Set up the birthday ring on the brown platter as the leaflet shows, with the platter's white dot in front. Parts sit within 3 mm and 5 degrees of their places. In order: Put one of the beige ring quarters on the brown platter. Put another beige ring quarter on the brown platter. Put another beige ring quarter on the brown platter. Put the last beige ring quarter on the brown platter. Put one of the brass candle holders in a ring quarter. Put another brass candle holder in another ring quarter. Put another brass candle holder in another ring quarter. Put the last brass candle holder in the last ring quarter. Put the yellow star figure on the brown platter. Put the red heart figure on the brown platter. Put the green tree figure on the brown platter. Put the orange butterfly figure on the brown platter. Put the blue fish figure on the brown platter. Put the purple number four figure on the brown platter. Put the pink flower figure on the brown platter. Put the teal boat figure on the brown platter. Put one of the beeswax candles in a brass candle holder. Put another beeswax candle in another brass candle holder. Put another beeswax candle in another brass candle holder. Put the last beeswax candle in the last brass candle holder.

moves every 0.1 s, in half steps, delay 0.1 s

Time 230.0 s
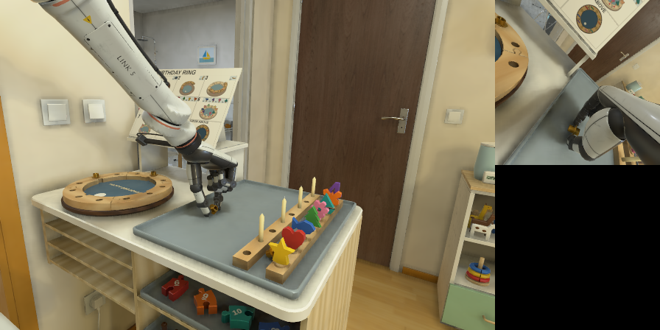C513 R479573432514599493550498587014t521541676i522590678m510564589r485561580l469559572e429450325

Rt500499500i499503500m500497504r500497504l501498504
Rt500499500m500499505r501495505l500498504
Ri500502500m499498511r501498508l500498508
Rm499501507r501499505l500498506
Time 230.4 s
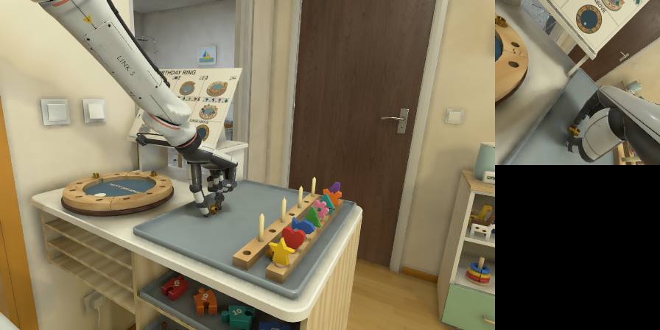C513 R479573432514599493550498587017t521540676i521593678m510562593r486557584l469557576e429450325

Rm499500504r500500504l501500504
Rm500500503r499500503l501500502
Rm500500503r499500503l501500502
R504498495504500505500m500500503r500500503l500500502
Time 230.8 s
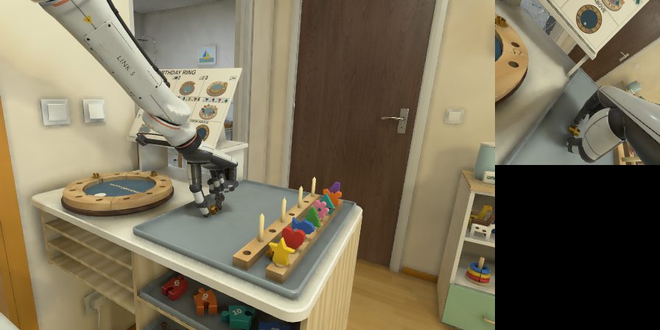C513 R479573432514599493550498587017t521539676i522594678m509562600r486557590l469556582e429450325

R507498493508500514500m500500503r500500503l500500502
R510498493508500519500m500500503r500500503l501499502
R511496495509500516500m500500503
R508496494508500514500
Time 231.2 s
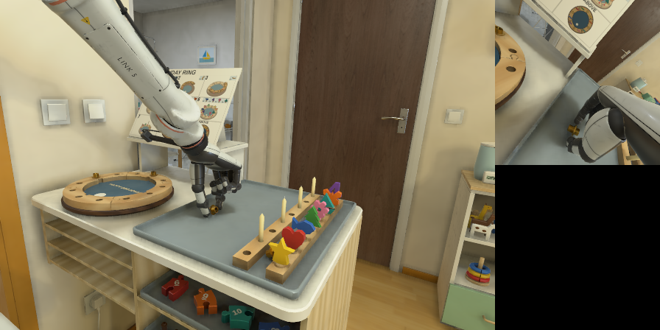C513 R480572432504600499550499586017t521539676i522594678m509561604r486557594l470555585e430450323

R508498494508500514500
R510500493509500516500
R510502493509500516500
R510502490508500514500
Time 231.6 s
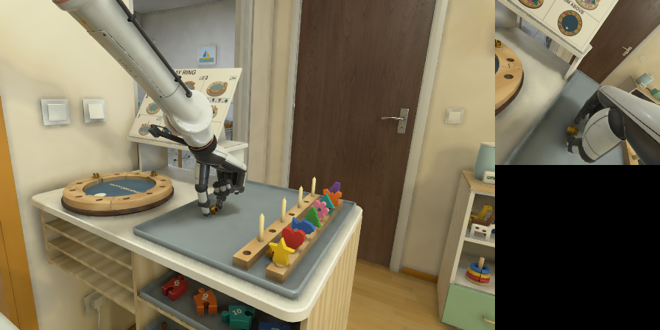C513 R480572432493600505550499586017t521539676i522594678m509561605r486557594l470555585e432450322

R510502493509500516500
R510502493511498519500
R511504492512498521500
R511504492513500525500
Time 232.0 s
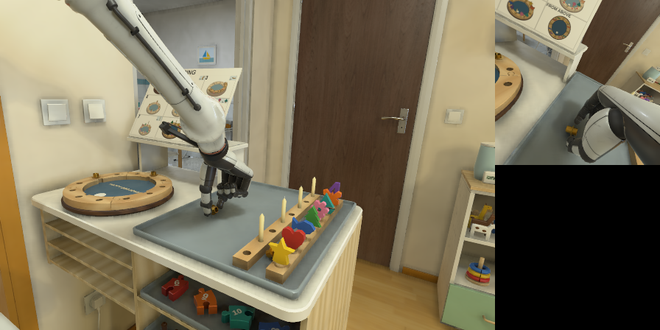C513 R481572431480597512550499587017t521539676i522594678m509561605r486557594l470555585e435451323

R511506492515500528500
R513506491517500530500
R511506492517500530500
R511508492515500528500
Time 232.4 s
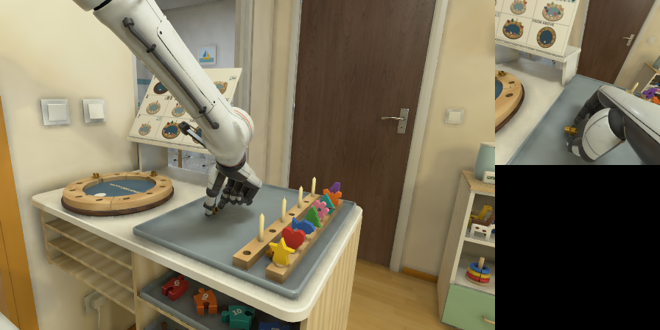C513 R482572431462590522550500587017t521539676i522594678m509561605r486557594l470555585e440452324

R510508493514500527500
R510508493515502524500
R508508494514502522500
R505506494509500516500
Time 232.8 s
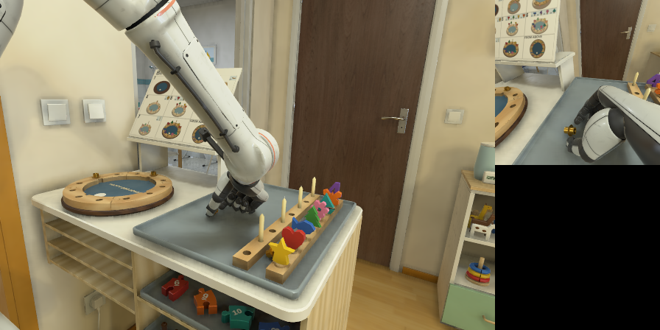C513 R483573430446578532550500586017t521539676i522594678m509561605r486557594l470555585e448456327

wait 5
R500502497
hold
R500502497
R500502497
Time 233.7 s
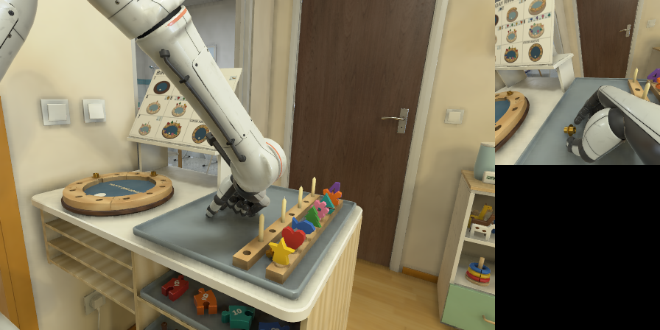C513 R483573430442575534550500586017t521539676i522594678m509561605r486557594l470555585e452458328

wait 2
R499502498t500504500i500494500
R497502500
R497502500t500504500i500494500
Rt500504500i501494500
Ri501494500
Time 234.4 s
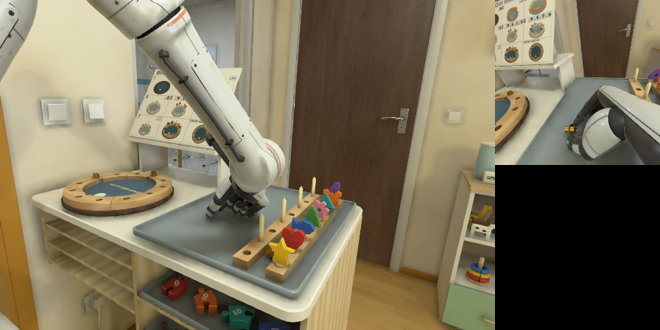C513 R482573430442575533550500586011t522543676i522588678m509561605r486557594l470555585e452458329

Rt499504500i500494500
Rt499504500i500494500
Rt499504500i500494500
Rt499501500i500497499
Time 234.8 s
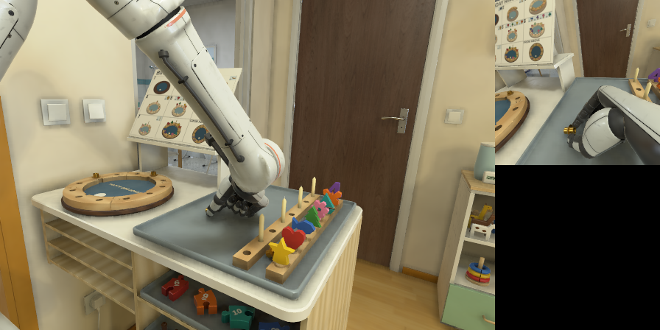C513 R482573430442575533550500586004t522546677i522582679m509562605r486557594l470555585e452457329

Rt500505499i501494498m500500499r500501498l500500499
Rt500509497i502491496m500500496r500500496l501500496
Rt500510497i502490497m500499495r500500496
Rt500510497m500500495r500500496l501501496
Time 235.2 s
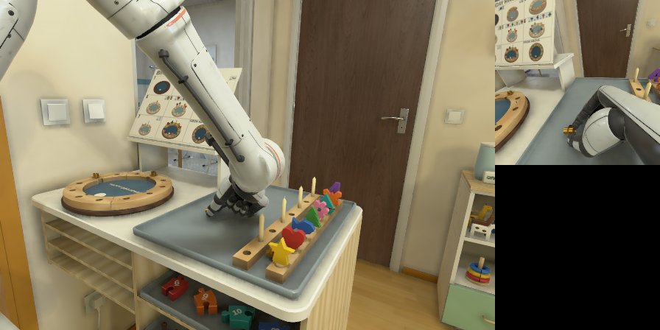C513 R482573430442575533550500586002t522547677i523579678m509562603r486557591l470555582e452457329

Rt500508498i501493498m500500495r500500496l501501496
R502494499t499505499i500495499m500500496r500500496
R499484498t500505499m500500496r500501496l500501497
R488466501498500494500m500501497
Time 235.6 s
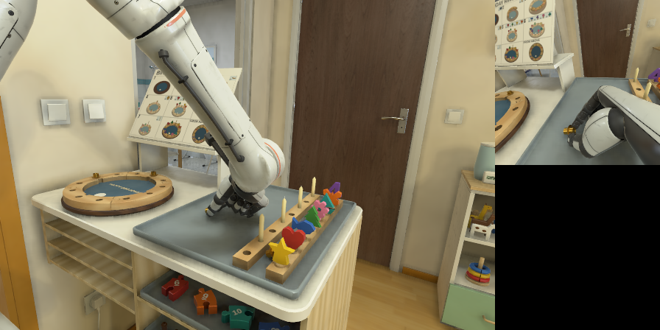C513 R482573430442575533550500586002t522547677i523580679m509562597r486557587l470556578e451457328

R475454506492500486500r499502498
R457456512485500476500t501507499i501493498r499502499l500501499
R446462517482500471500t501508498m500500498r499502498
R443468517482500468500t501509498i501492497m500501497r500502498l500501498
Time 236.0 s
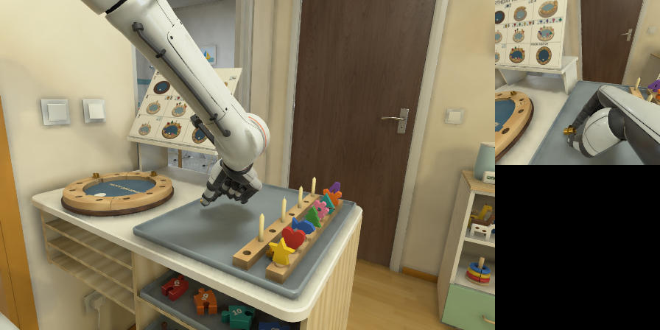C513 R477565432450582529550500586003t521547677i523580679m509563594r486558584l470557576e441452323

R447474516482500468500t502510497i502490497m500501497r500501497l500501497
R455482513486500473500t502511497i502489496m500501497r500501497
R464488511490498480500
R470492509491498484500m500500498r500501498
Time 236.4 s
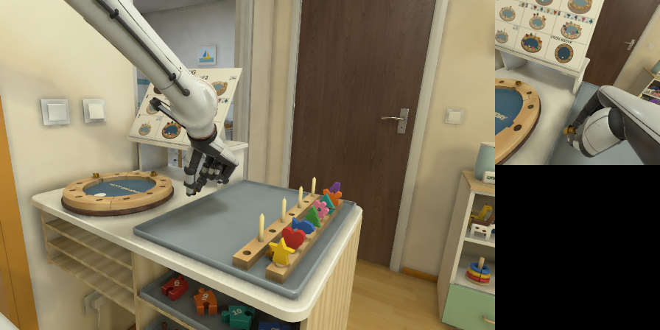C513 R467560435470594517551500586003t522548677i523580679m509564591r486560581l469559573e428448316

R471492508491500484500t501510497l500500499
R470494507491500484500
R471494508491500484500
R473496507489500485500
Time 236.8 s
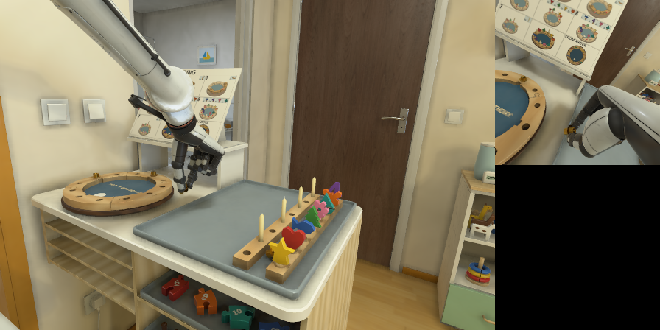C513 R459558437484598510550500586003t522547677i523579678m509564589r486561579l468559572e424448314

R473496507489500485500
R470494509489500481500
R463494510486500478500
R459494512485500476500
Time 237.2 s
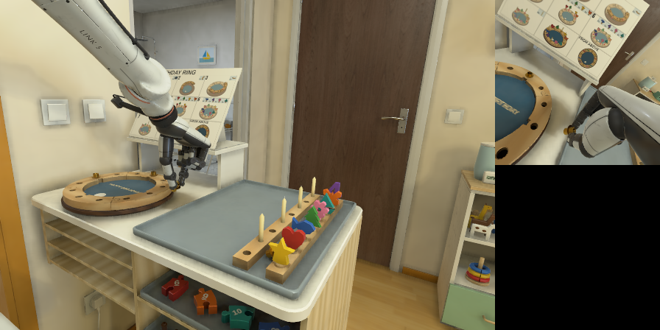C513 R453557439497600501551500586003t522547677i523579678m509564589r486561579l468559572e422448315

R453494514486500473500
R446494517483500470500
R442496519479500468500
R444500518479500468500
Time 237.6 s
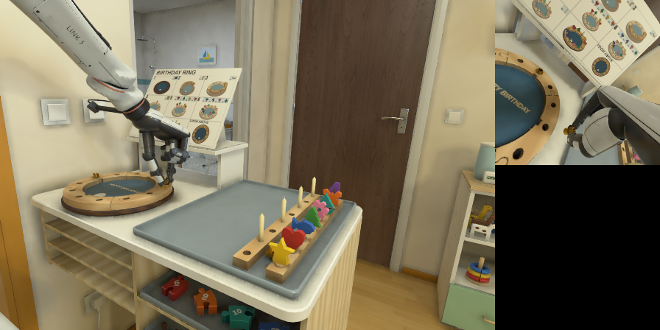C513 R444555442516598491551500586003t522547677i523579678m509564589r486561579l468559572e420449320

R447506516482500471500
R451512513483500473500
R464520509488500479500
R480528502492500489500
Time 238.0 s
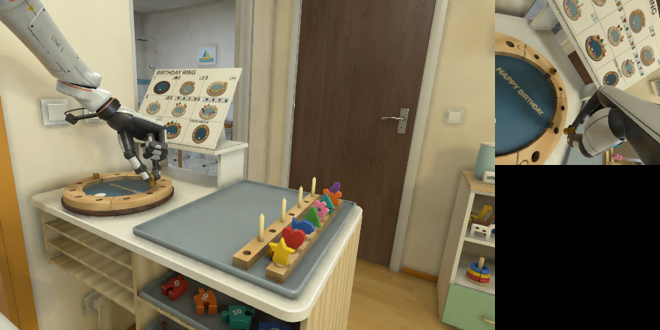C513 R434555446537590479551499586003t522547677i523579678m509564589r486561579l468559572e414453333

R496522498
R500510497t501509497i501492497
Rt501508498i501493498
Rt501505499i500496499r499500501l501500501
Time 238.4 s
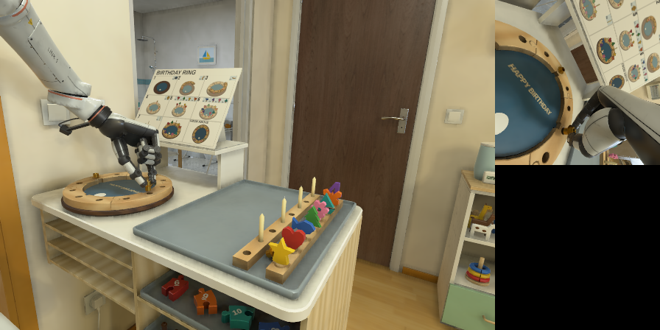C513 R431559446542587475551500586003t522547676i523579678m509564589r486561579l468559572e412455338

Rm500499502r500499502l501499502
R505502496m500499504r500499503l501499503
R508506497r500499503
R506508498
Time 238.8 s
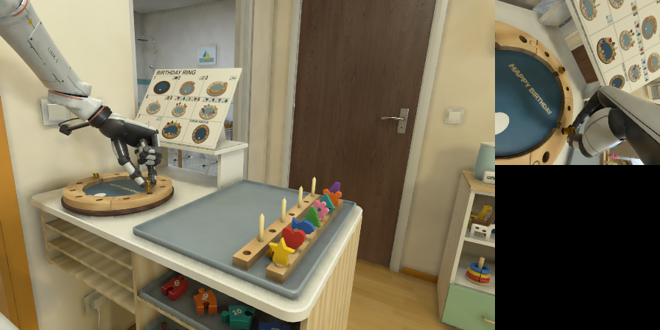C513 R432559446542587475551500586003t523547677i523580679m509563592r486560582l469558575e412455338

R504510499
R503512498m500500502r500500501l501500501
R502512496
R500510497
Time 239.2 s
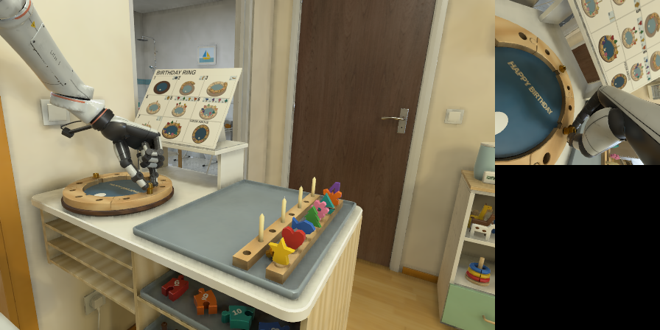C513 R432561446542587475551500586003t523547677i523580679m509563594r486559583l469558576e412455339

R500510497
R500512497
R500510497
R500506497
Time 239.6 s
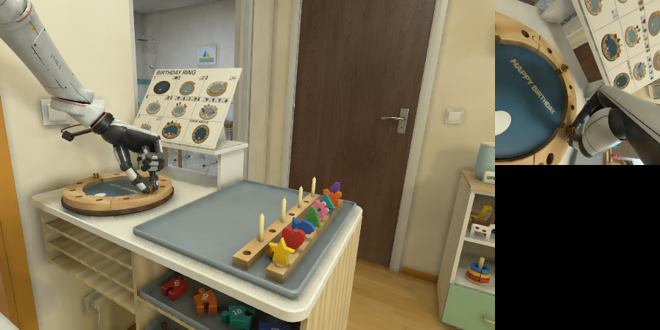C513 R432563446542587475551500586003t523547677i523580679m509563595r486559584l469558576e412456340

hold
hold
R502502499t500505499
Rt500502499i500498499
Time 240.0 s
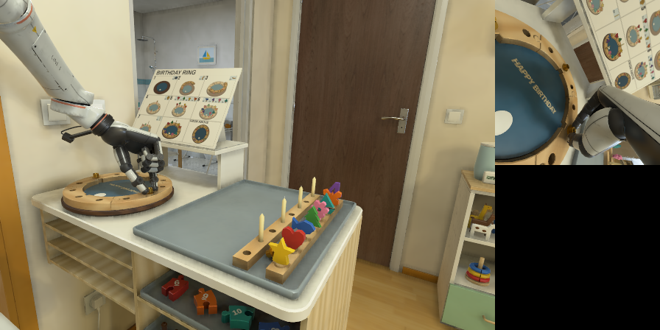C513 R432564446542587475551500586003t523547677i523580679m509563595r486559584l469558576e412456340

Rt501500500i500501500
Rt501499500
Rt501498500i500502500
Rt500497500i499503500
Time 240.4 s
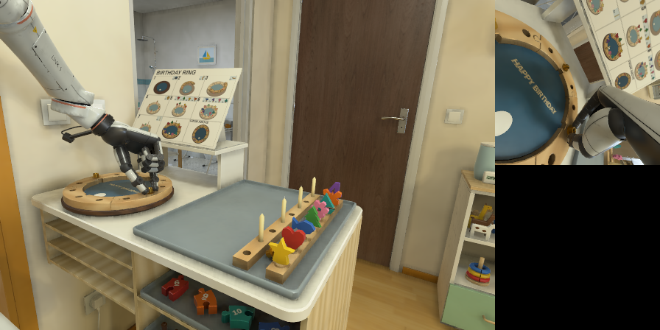C513 R432564446542587475551500586005t522546677i523581679m509563595r486559584l469558576e412456340

Rt500495500i499506500
Rt500489500i499513499m500499504r500499503l500499502
Rt499488500m499499507
Rt499489500i499507500m499499507l500499502
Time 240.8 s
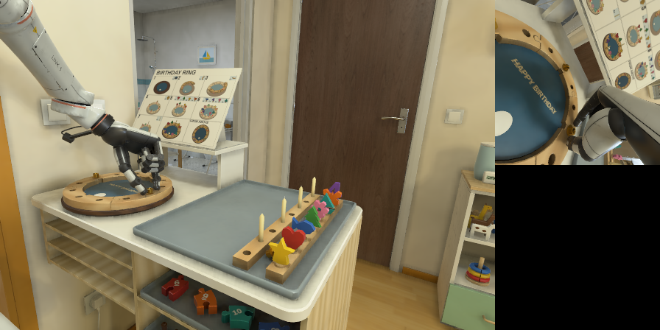C513 R432564446542587475551500586016t522539677i522590678m510562598r486559585l469557577e412456340

R502500496r500500503l500500502
R502490496t500501500m500500503l501500502
R502476496t500505500m500500503r500500503l501500502
R510462490t500507500r500500503l501500502
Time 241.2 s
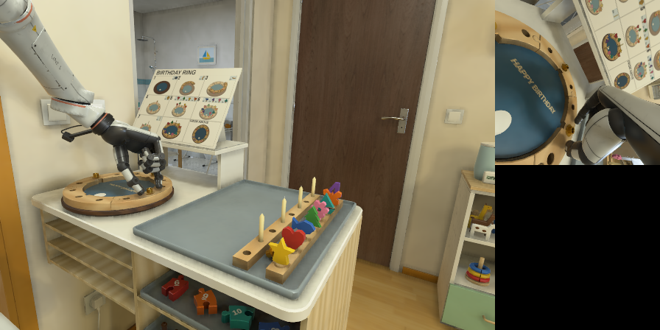C513 R432563446542587475551500586025t521532677i521595679m509561604r486559589l469557580e412456340

R525452480t500505500r500500503l500500502
R546458462t500503500r500500503l500500502
R567466446r500499502l500500502
R580476437
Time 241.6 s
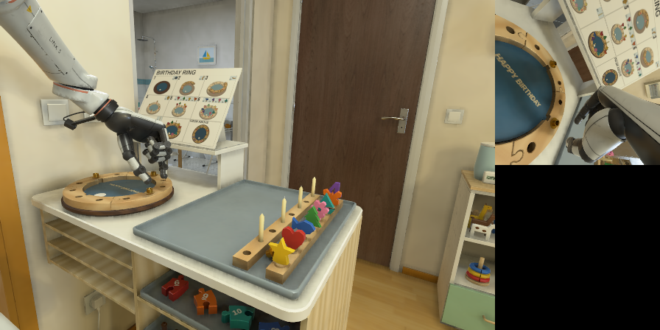C513 R440554440542588476551500586019t521538677i521595679m509561605r486558592l469557583e414452332

R582484436501500502500r500499501l501499501
R584490435i501499500m499501500l501499501
R581494434
R582496433
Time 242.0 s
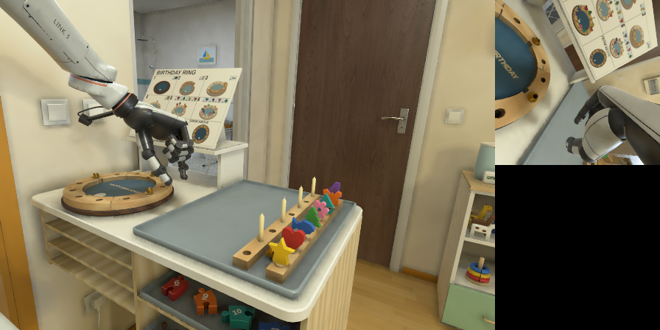C513 R460550425541588476551500586019t521538677i522595679m508562605r486557594l470556584e420448313

R585496434
R585494434500502500500
R581494434
R581496434
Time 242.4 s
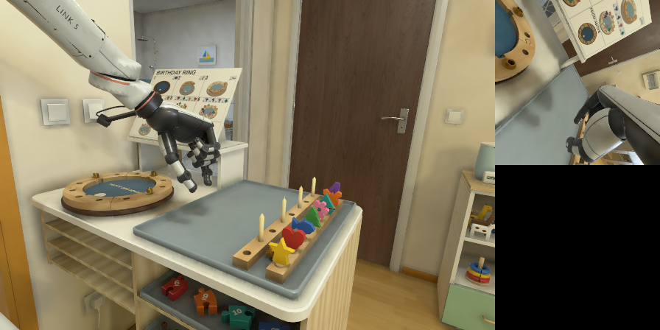C513 R478549410540589476551500586019t521538677i523595679m508562605r486557594l470556584e419447302

R584496435
R585496434500500500500
R582498436
R579502435
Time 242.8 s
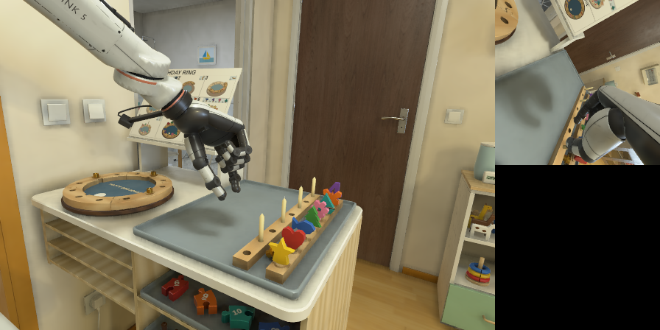C513 R494548398539589477551500586019t521538677i523595679m508562605r486557594l470556584e417447296

R578506437
R574516439m499500501
R567528446500502500500i500499499
R547536463
